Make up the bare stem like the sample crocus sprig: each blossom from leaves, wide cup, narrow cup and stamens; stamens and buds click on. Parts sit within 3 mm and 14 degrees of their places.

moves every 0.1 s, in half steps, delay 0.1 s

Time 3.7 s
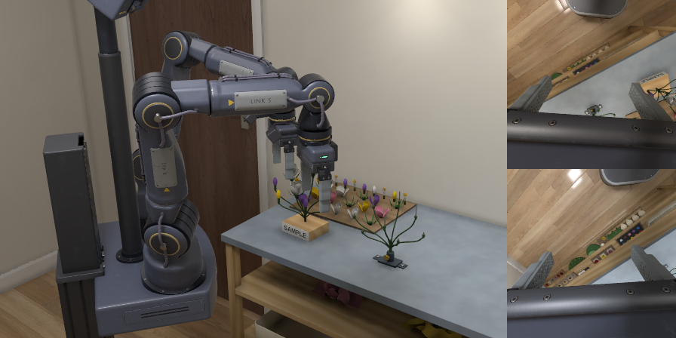C521 R529642569500600500480500598110e453582559 L518655649500600500479500598110e452581692

B514518416
B514518417
B513517420
B513517420
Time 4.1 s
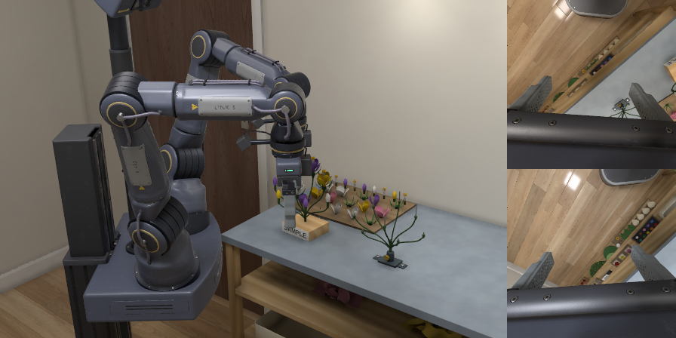C521 R514642553500600500505500600110e439582563 L523655633500600500505500600110e471581692

B513517424
B513517424
B512516427
B511515432
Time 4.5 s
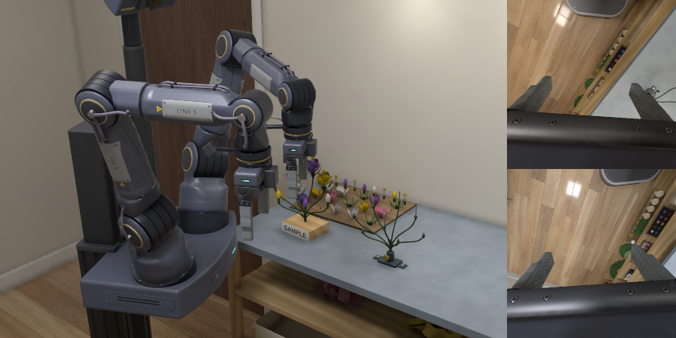C521 R497642543500600500529500596110e426582570 L525655618500600500528500596110e488581688

B511514435
B511513438
B510512443
B508512447
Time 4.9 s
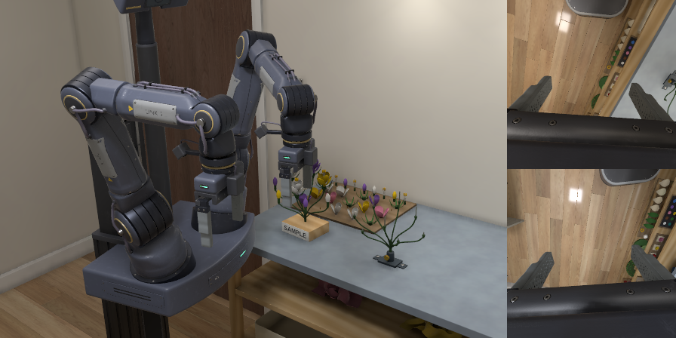C521 R482642537500600500547500588110e417582578 L524655605500600500546500589110e502581680

B508511450
B507509457
B506508461
B505508467
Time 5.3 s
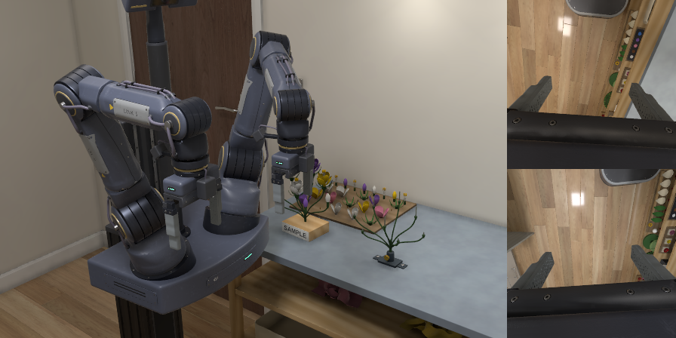C521 R470642534500600500559500581110e411582585 L521655596500600500558500581110e511581673

B505507472
B504505477
B503504482
B502502489
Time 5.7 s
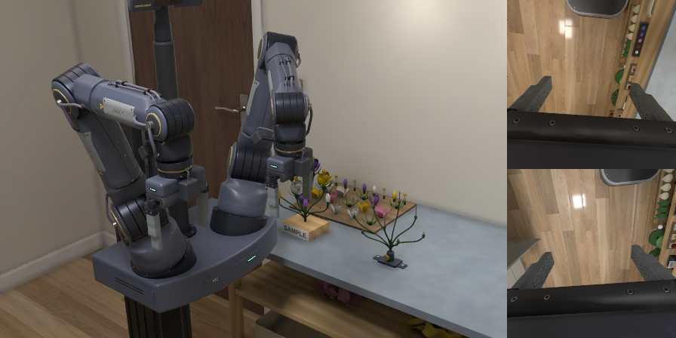C521 R463642534500600500565500576110e408582590 L519655592500600500565500576110e515581669

B501501494
hold
hold
hold
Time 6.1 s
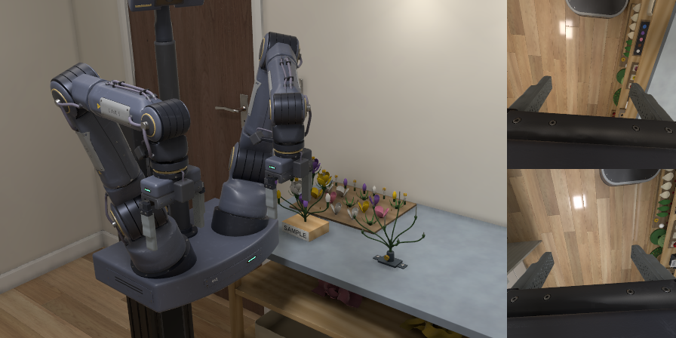C521 R461642534500600500567500575110e408582591 L518655591500600500566500575110e516581667

hold
L500488503500500500460
L501478508500500500460
L511490536500500500460
L522508565
